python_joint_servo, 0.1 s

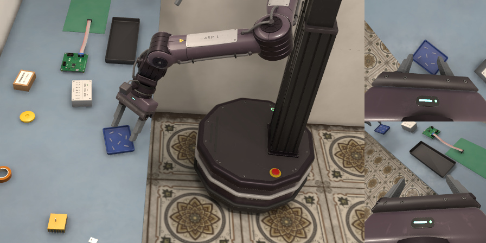R joints -4 11 -11 124 -68 -49 -136, 430 -4 132, 45 60 -66, 77 -63 -4, 110. L joints 21 78 -38 88 -52 -34 -44, 480 576 54, 32 39 -86, 78 -62 1, 64. Torso joints 752. Camera 297 1601 1187, 1 -69 -72, -99 -9 7
right.servo_j([-0.065, 0.189, -0.189, 2.156, -1.189, -0.863, -2.382])
right.gripper.move(0.110)
left.servo_j([0.375, 1.361, -0.666, 1.540, -0.912, -0.594, -0.765])
left.gripper.move(0.064)
torso.move(0.752)

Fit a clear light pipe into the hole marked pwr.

right.servo_j([-0.066, 0.189, -0.189, 2.156, -1.189, -0.862, -2.382])
left.servo_j([0.499, 1.242, -0.624, 1.343, -1.121, -0.546, -0.785])
left.gripper.move(0.032)
